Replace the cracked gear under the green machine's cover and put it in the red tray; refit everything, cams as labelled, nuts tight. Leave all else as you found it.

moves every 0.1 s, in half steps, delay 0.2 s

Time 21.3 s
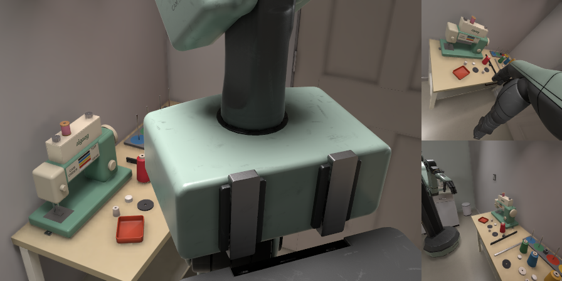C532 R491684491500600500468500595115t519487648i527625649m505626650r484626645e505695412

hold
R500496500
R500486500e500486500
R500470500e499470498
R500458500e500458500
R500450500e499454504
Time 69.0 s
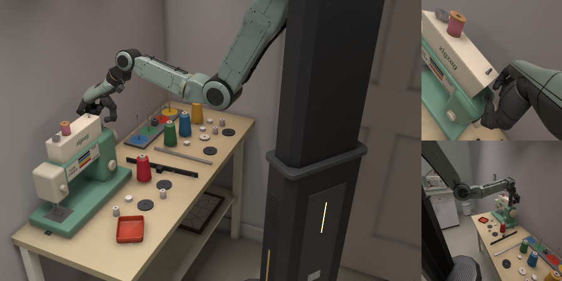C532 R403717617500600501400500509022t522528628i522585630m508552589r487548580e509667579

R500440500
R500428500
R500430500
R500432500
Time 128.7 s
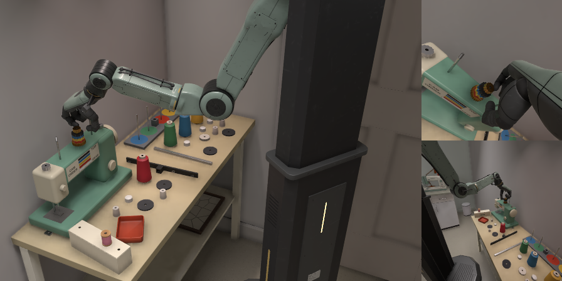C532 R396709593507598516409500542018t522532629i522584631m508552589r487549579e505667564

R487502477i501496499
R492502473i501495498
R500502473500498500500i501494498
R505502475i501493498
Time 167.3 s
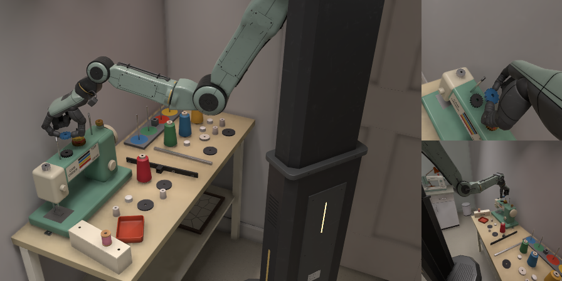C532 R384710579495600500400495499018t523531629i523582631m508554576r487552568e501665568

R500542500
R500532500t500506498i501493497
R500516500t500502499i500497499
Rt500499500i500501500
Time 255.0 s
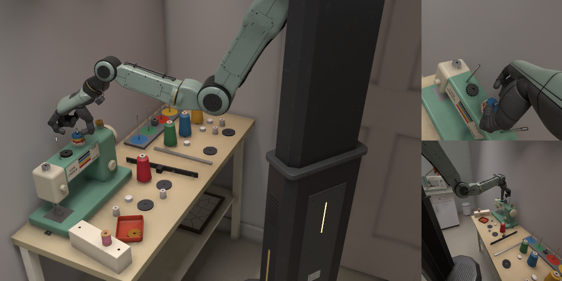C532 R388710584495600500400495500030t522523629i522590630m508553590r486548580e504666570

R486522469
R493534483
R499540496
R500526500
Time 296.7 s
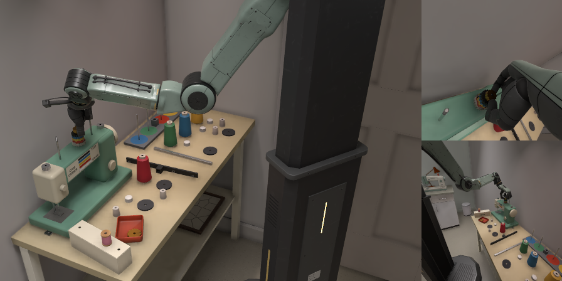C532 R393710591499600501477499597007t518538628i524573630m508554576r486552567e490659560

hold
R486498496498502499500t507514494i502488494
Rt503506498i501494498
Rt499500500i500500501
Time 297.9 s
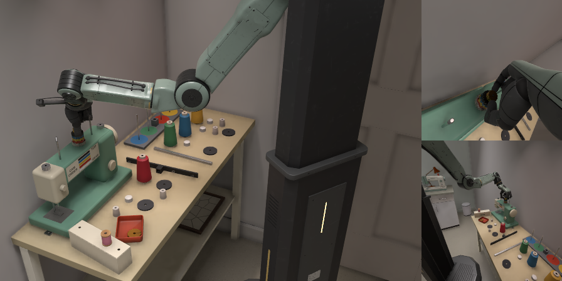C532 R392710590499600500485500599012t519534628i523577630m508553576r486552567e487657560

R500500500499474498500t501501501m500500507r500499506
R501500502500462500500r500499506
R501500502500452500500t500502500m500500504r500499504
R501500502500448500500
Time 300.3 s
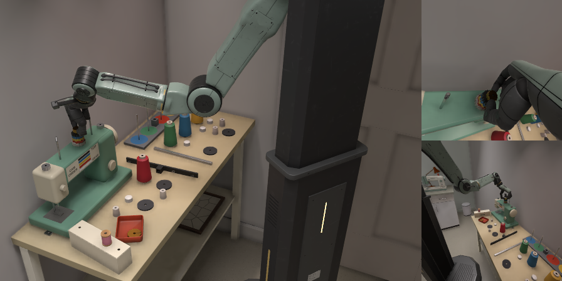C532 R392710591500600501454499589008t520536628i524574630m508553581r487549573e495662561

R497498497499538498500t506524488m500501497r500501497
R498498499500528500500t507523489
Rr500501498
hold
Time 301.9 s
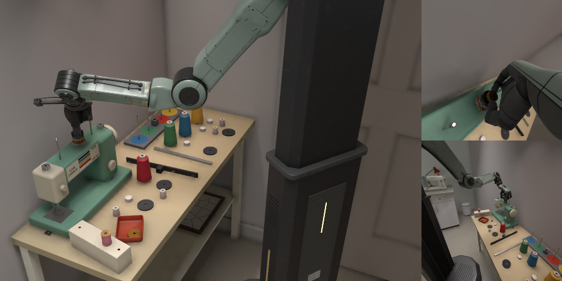C532 R392710590500600500489500599011t517534628i524576630m508554576r486551567e485656559

Rt503500500i499502501m500500507r500500508
R500496500t502499500i500503501m500500507r500499506
R500480500i500502500m500500506r500498505
R500466500500496500500i500503500m500500505
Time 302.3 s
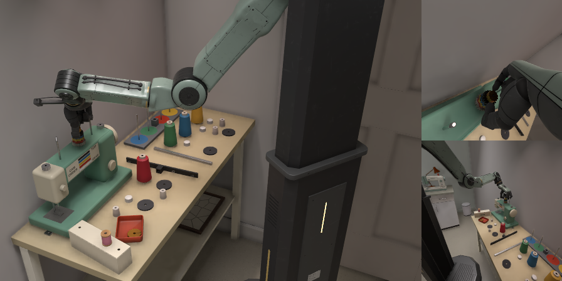C532 R392710590500600500489500599020t521528629i523583630m508553583r486550574e485656559

R502464499500484500500t500496500i499505500r500500502
R502470499500468500500t499493504i498507504r500500501
R502474501500454500500t497490509i497510509
R501476502500446500500t496490514i498510514
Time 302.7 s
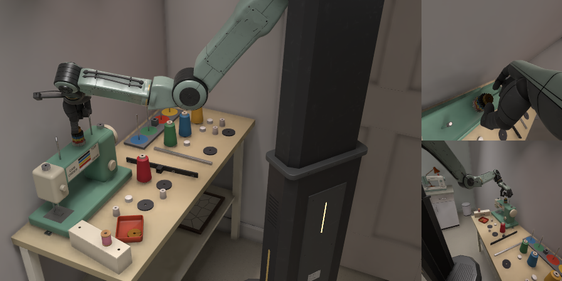C532 R392704590500600500484500599024t522527629i523586630m508553589r487548579e487656560

R501478502500444500500t498491514i499506514
R500478500500444500500t502490511i500508510
R500478500500444500500t502493506i500507505
R500476500500442500500t502495502
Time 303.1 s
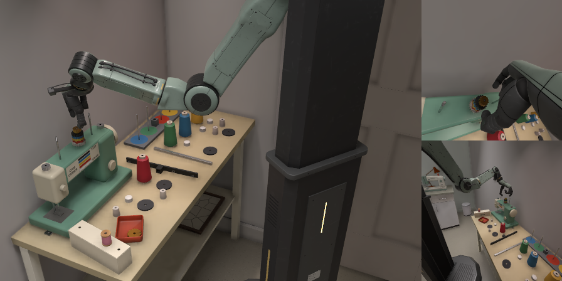C532 R392699590500600500447500585043t519514643i520599645m508553589r487548580e495662562

R502478501498442501500t500498500
R500480500498448501500
R500488500500470500500t499499500
Rt499500500
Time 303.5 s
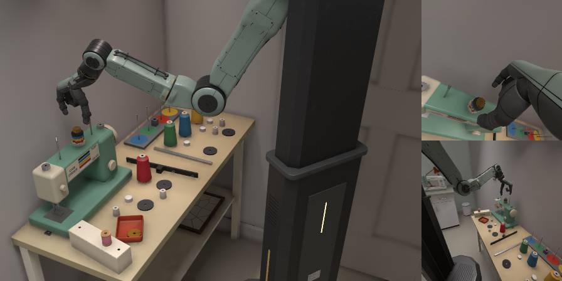C532 R392693590500600501416500554053t521507649i520606650m508553589r487548580e500664566

hold
hold
hold
hold
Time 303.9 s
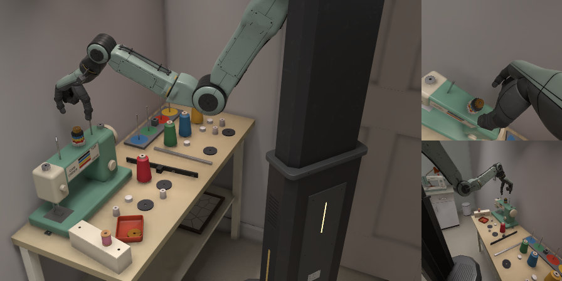C532 R392692590500600501409500542054t520506648i520606650m508553589r487548580e500665567

Rt500499500i500501500m500499501
Rt500495501i503507501m499501516
Rt500488501i507513501m498514540
Rt500483499i508513500m499549555
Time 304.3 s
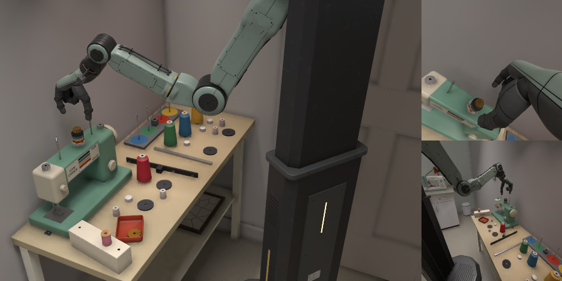C532 R392692590500600501409500542054t520507648i520606650m508553590r487548580e501665567

Rt500486498i508512498m501563542
Rm502557520
Rm501532503
Rm500514500
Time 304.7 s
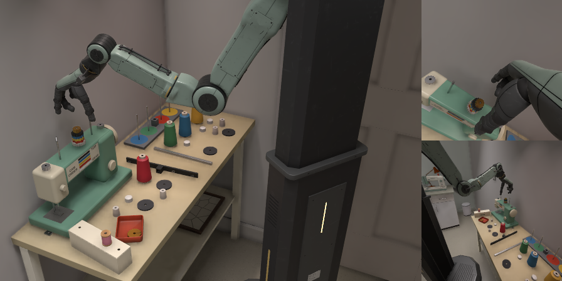C532 R392692590500600501409500542097t520490648i528621650m507593646r487548580e501665567

Rm500505500
R507500488500486500500t500508501i500493501m500494500
R518504463500464500500t500512501i500490501m500489500
R528504446500448500500t500514501i500488501m500488500
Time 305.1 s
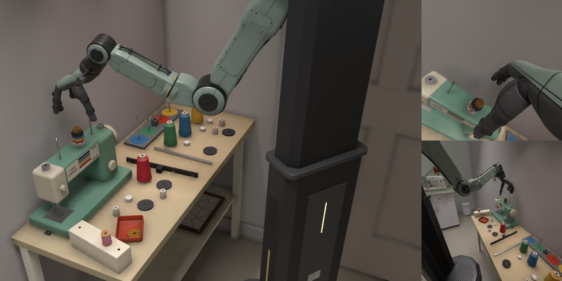C532 R392692590500600501409500542115t519487647i530625649m508625650r487548580e500665567

R530500439498440501500t500505500i500489500m500489500
R531500436498438499500t500505500i500496500m500495500
R529500437498438499500t500503500i500496500m500496500
R529502437498438499500t500510500m500497500r500500499
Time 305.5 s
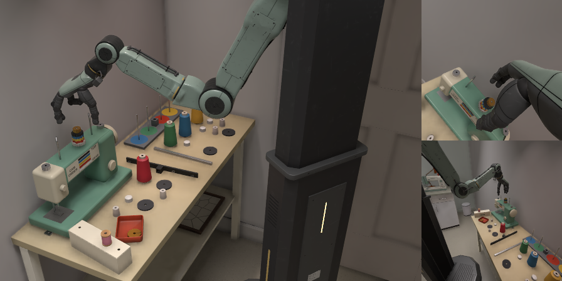C532 R397692579500600501400500507092t520501649i530612650m508612650r487548580e506667567

R529500437498438501500t500501500i500499500m500499500r500500501
R529498435498438501500i501499500r500500501
R531500435499438498500t500497500r500500501
R527506438499438498500
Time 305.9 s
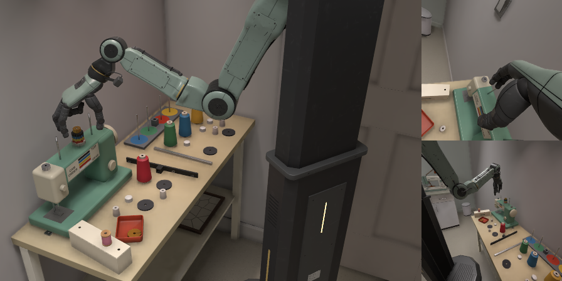C532 R403693565499600501408500461082t520507649i530608650m508608650r487548579e508668566

R523514439498440499500
R520530435498456499500
R517552430499480498500
R514570427
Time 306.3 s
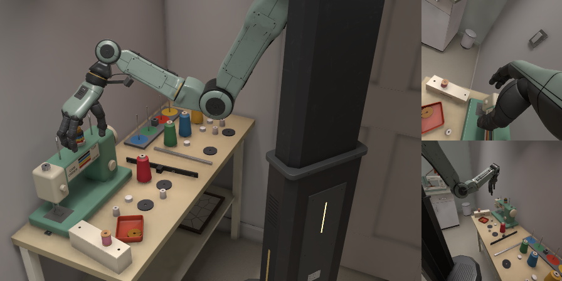C532 R409694551499600501436500423085t520504649i531608650m508608650r487548580e505667565

R512578430
R509580433
R507582433
R506582438
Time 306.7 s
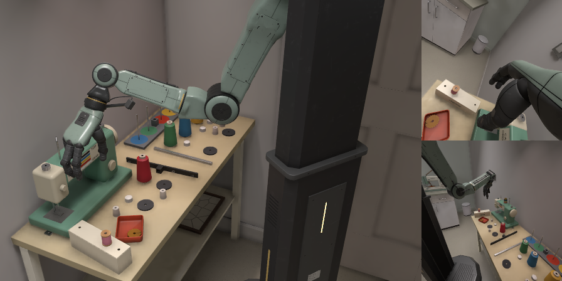C532 R412708536500600501443501418085t520504649i531608650m508609650r487548580e509669560

R505586448
R506588463
R504588480
R502588491
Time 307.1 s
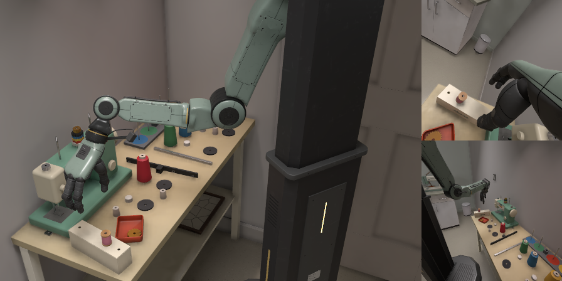C532 R414727522501600501443501418085t520504649i531608650m508609650r487548580e512670556

R499588498
R501566502
R499530502
hold
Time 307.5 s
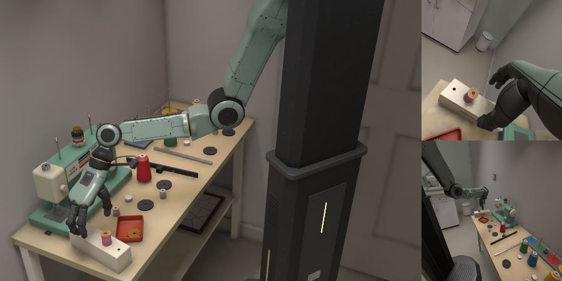C532 R414747519501600500443501418085t520504649i531608650m508609650r487548580e510669555

hold
hold
R504518501
R507536502
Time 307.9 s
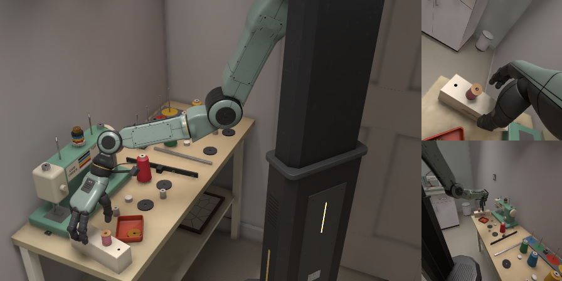C532 R414750519500600500443500418085t520504649i531608650m508609650r487548580e509669555

R505540503498500501500
R501536502
R500534500
R500530500
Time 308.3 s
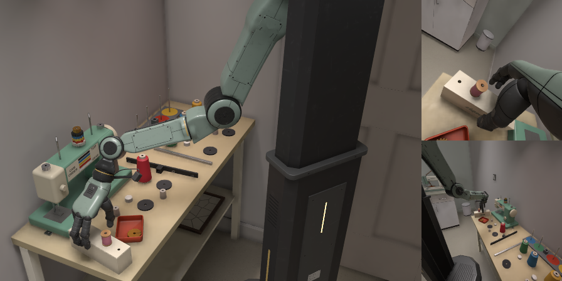C532 R415757520500600500443500418085t520504649i531608650m508609650r487548580e508668555

R502518499
hold
hold
Rt500502500i500499500m500498500
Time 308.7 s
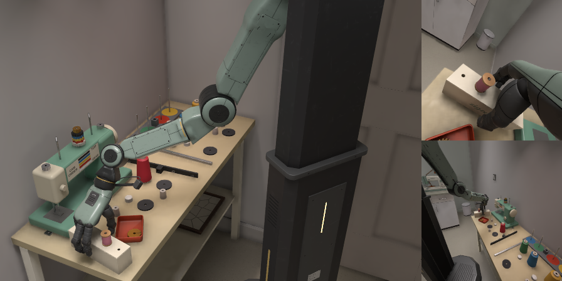C532 R415763520500600500443500418085t520504649i531608650m508609650r487548580e505667555

Rt500505500i500495500m500495500
Rt500508500i500492500m500491500
Rt500511500i500490500m500489500
Rt500511500i500489500m500489500
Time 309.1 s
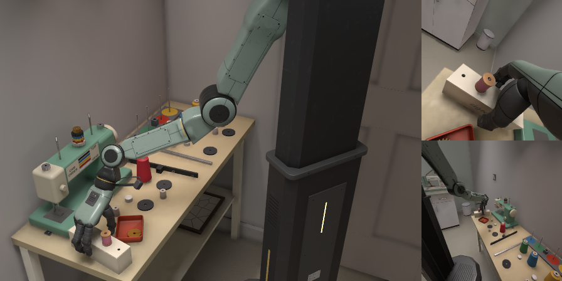C532 R415763520500600500443500418082t520506649i531607650m508607650r487548580e505667555

R500500500t500510500i500489500m500489500
Rt500509500i500490500m500490500
Rt500497500i500499500m500502500
Rt500509499i499496499m500497499r500500498
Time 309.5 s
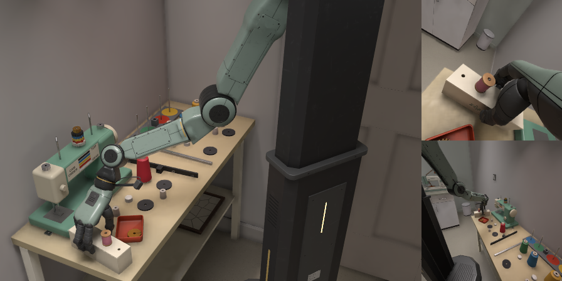C532 R415763520500600500443500418057t520518649i531594650m508594650r487548580e505667555

Rt501522496i498491498m500492497r500500496
Rt502531493i498486497m500486496
Rr500500496
Rt503531493i499483497m500484496r500500497
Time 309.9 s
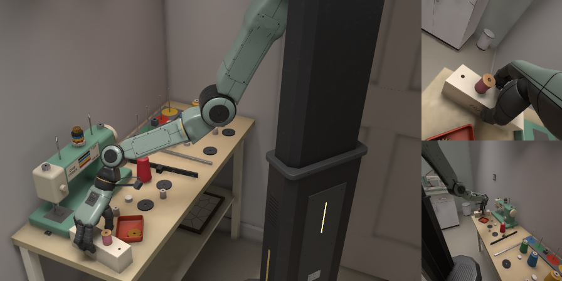C532 R415763520500600500443500418053t519520648i531592650m508592649r487548578e505667555

Rr500500497
Rr500500497
Rr500501497
hold
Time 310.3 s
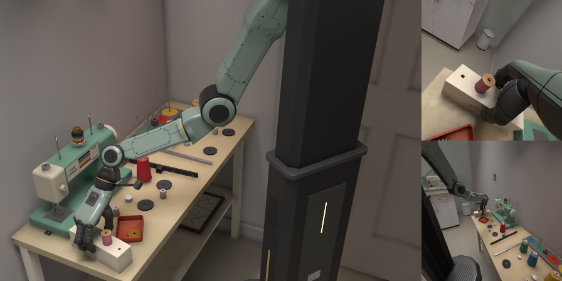C532 R415763520500600500443500418052t520520648i531591650m508591649r487548574e505667555

R500498500r500501497
R499498498
Rr500501497
hold
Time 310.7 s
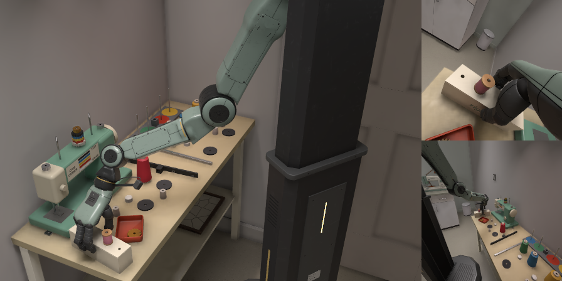C532 R415763520500600500443500418052t520520649i531591650m508591649r487549570e505667555

hold
R500482500r500502499
R500462500
R501438502
R501418502
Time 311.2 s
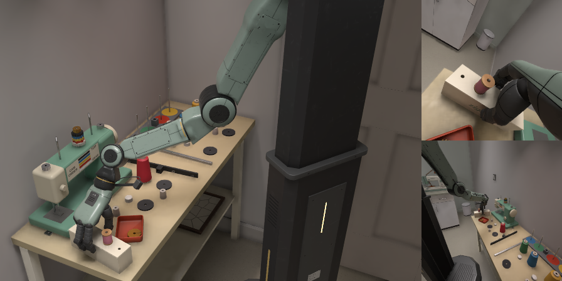C532 R415762519500600500443500418052t520520649i531591650m508591649r487551568e506667555

R500406500
R500404500
R500406500
R499404502
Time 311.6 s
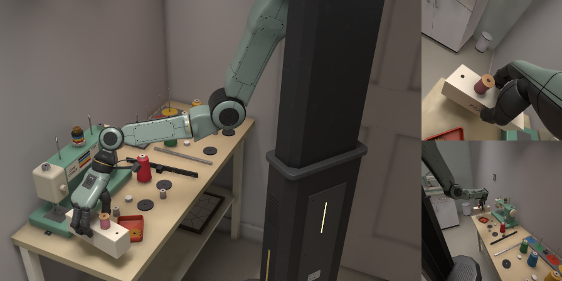C532 R415745520499600500443499418052t520520649i531591650m508591649r487552567e512670556

R497406511499506498500
R496410522499514498500
R496416535499522498500
R497422545501532498500
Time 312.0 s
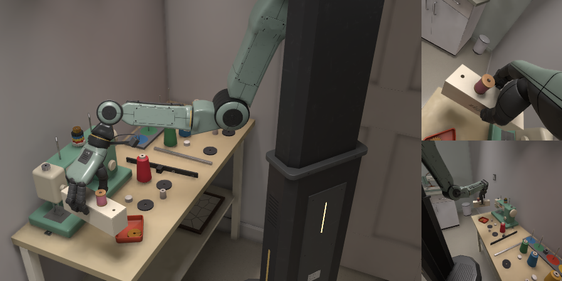C532 R415724521499600500441499419052t520520649i531591650m508591649r487552567e515671556

R494424550502536499500
R493424552500536500500
R493424554500536500500
R493426554500538500500
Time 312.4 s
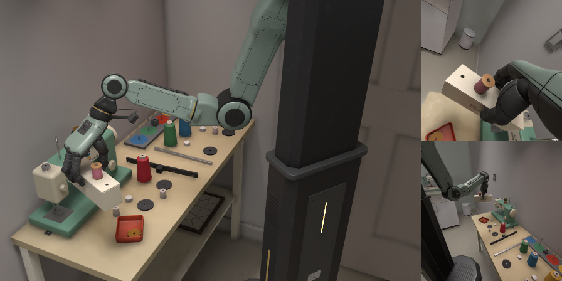C532 R414708528500600500427500432052t520520649i531591650m508591649r487552567e517671558

R491426553501538498500
R489428555501536498500
R484442557500536500500
R477458561500536500500
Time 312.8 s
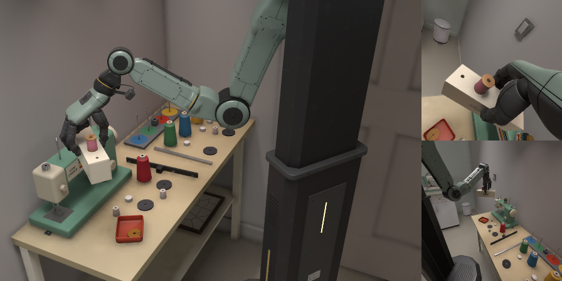C532 R413689542500600499409500458052t520520649i531591650m508591649r487552567e515671559

R469476565502536499500
R464490569502536499500
R462498570502536499500
R460502570502536499500
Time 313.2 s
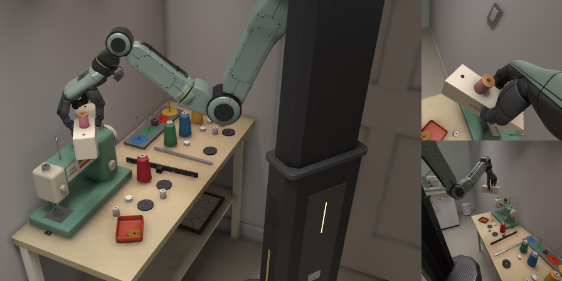C532 R408680555500600499401500485052t520520649i531591650m508591649r487552567e509669561

R460502570501538502500
R460500570501536502500
R460500570502536501500
R462502568502536499500
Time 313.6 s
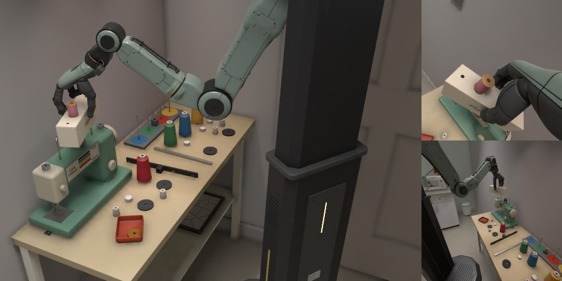C532 R399680571500600499401500514052t520520649i531591650m508591649r487552567e503666564

R470514553502528499500
R477522536502518501500
R489516518501510502500
R497504505
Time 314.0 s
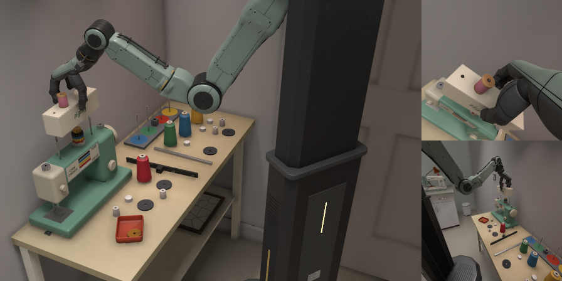C532 R391681585501600499408501538052t520520649i531591650m508591649r487552567e497662567

hold
hold
R501512498t504531493m499485496
R499524496
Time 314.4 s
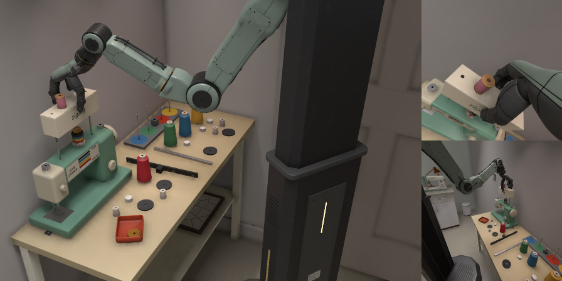C532 R390684588500600499409500542052t520520649i531591650m508591649r487552567e496662567

R499532498
R502534499
R502534499
R502534499
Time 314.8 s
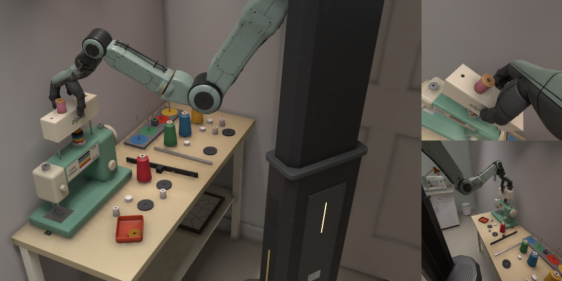C532 R389688587500600499409500542052t521520649i531591650m508591649r487552567e498663567

R500532500
R500534500
R500530500
R502524501
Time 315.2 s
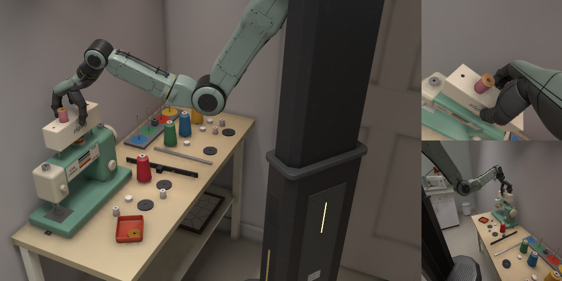C532 R390696587500600499409500542052t521520649i531591650m508591649r487552567e500664566

R502518501
R500512500
R500510500
R500508500
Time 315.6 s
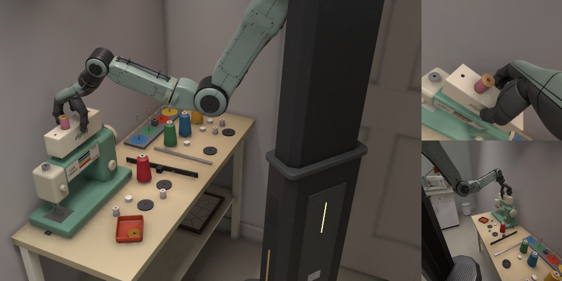C532 R390702587500600499409500542052t521520649i531591650m508591649r487552567e502665566

R500506500
Rt502531493
R502498499
hold
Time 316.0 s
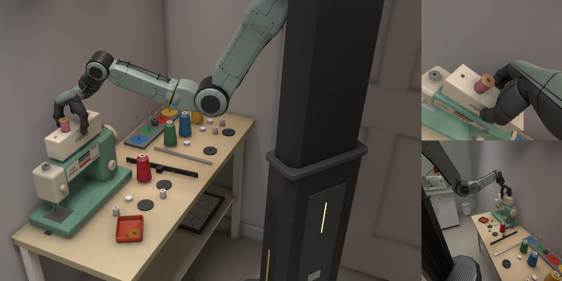C532 R390704587500600500409500542052t521520649i531591650m508591649r487552567e502665566

hold
hold
R500504500
R500512500
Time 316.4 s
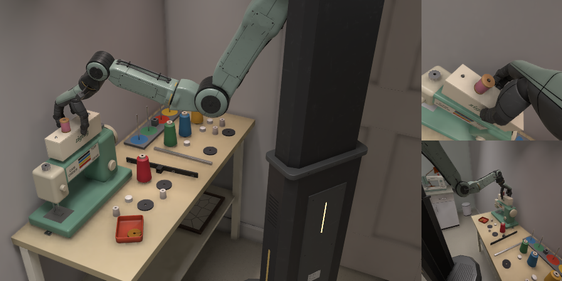C532 R390704587500600499409500542052t520520649i531591650m508591649r487552567e502665566

R500514500
R500512500
R502508499
R502502499
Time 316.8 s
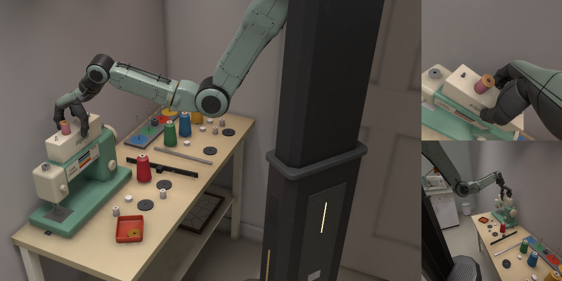C532 R390707587500600499409500542052t520520649i531591650m508591649r487552567e502666566

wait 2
Rt500516498i500492499m500492499
Rt500501500i500499500m500499500
Rt500499500i500501500m500501500
hold
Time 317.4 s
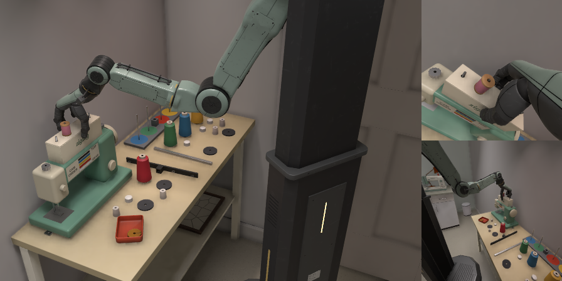C532 R390708587500600499409500542053t520519649i531591650m508591650r487552567e503666566

Rt501500500i500501500m500501500
Ri500501500m500501500
Rt500496500i500505500m500505500r500500501
Rt500492500i500509500m500509500r500498505
Rt499492500r500499506
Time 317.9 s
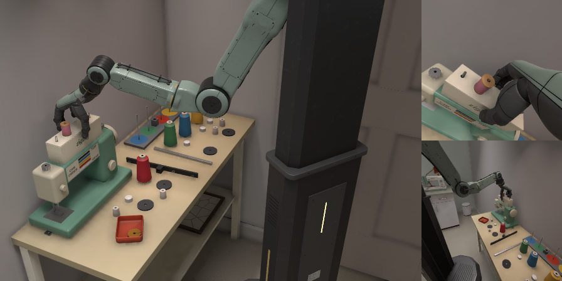C532 R390708587500600499409500542057t520517649i531593650m508594650r487552567e503666566

Rt499496500r500499506
Rm500501500r500499506
Rr500498505
Rr500498505
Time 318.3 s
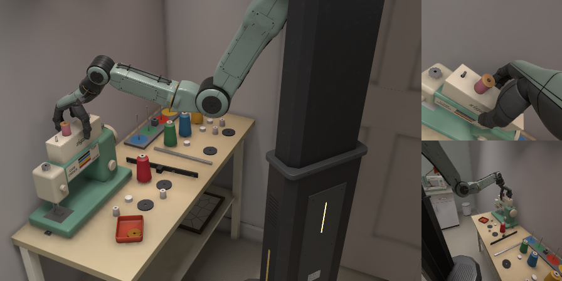C532 R390708587500600499409500542073t520510649i531602650m508602650r487551574e503666566

hold
hold
R500474500t500497500i499504500m500504500
R500448500t500493500i499507500m500507500
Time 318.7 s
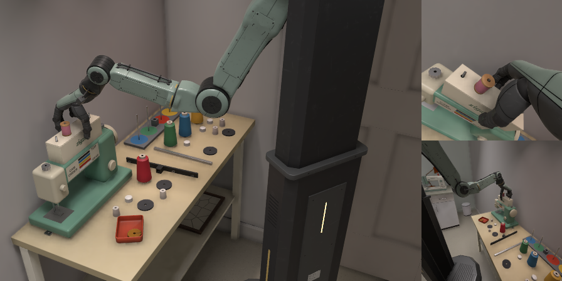C532 R390708587500600499409500542073t519510649i531602650m508602650r487548579e503666566

R500438500t500492500i500508500m500508500
R500438500i500505500
R500438500m500503500
R500444500
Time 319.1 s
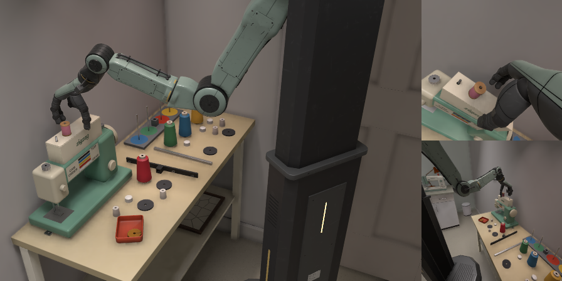C532 R390697587500600500409500542087t519503649i531609650m508609650r487548580e501665566

R498466501
hold
hold
hold
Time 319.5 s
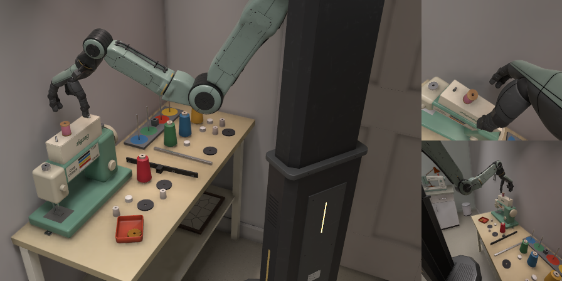C532 R390687587500600500409500542090t519502649i531610650m508611650r487548580e498663567

hold
Rt500498500i499503500m499493499
Rt500494500i495508500m498469489
Rt500489499i492512499m498451468
Rt500488499i492511499m500454450
Rt500491499i493507499m504473453
